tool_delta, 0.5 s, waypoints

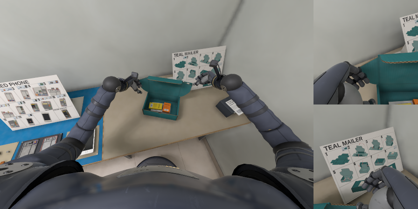R 240 459 460, -55 77 31, 54 4 84, 31, tips 15 24 124, 21 70 125, 4 70 125, -13 71 121, -28 73 110. L -103 496 434, 46 88 9, 15 2 -99, 35, tips 15 -21 124, 21 -71 125, 4 -71 125, -12 -71 122, -27 -73 109. Base. Head 1 57. Camera 1507, 0 84 54, 100 0 0

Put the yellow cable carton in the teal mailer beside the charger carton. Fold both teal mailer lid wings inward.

R500501500500500500500t500500500i500500500m500499500r500500500l500500500 L490424463514521470496t500497500i500502500m500501500r500500500l500500500 B500500500 E499500
